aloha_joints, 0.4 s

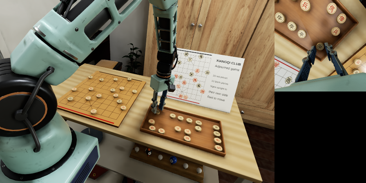R joints 36 47 17 101 -22 36 -59, 494 -195 816, 0 0 -100, -79 61 0, 35. Torso joints 364. Base. Camera -115 -260 1306, 80 23 -55, 32 -95 6
[0.624, 0.817, 0.299, 1.756, -0.377, 0.625, -1.021, 0.25, 0.364, 0.000, 0.000, 0.000]

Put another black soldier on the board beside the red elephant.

[0.615, 0.850, 0.287, 1.746, -0.386, 0.603, -1.015, 0.00, 0.364, 0.000, 0.000, 0.000]
